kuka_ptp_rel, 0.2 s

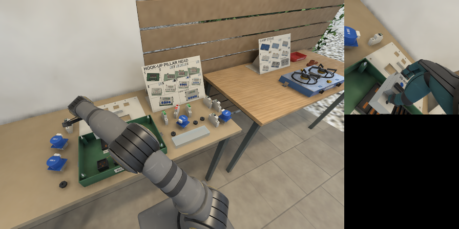R joints -43 40 -21 70 -7 41 35, 592 261 156, -1 0 -100, 100 -1 -1, 39, tips 12 10 105, 17 62 106, 3 62 106. Torso joints 524. Base. Camera 14 125 679, 64 -30 -70, -43 -90 0

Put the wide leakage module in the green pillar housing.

PTP_REL {A1 -0.90, A2 1.34, A3 -0.49, A4 2.36, A5 -0.83, A6 -3.34, A7 1.19}
GRIP(24.7)
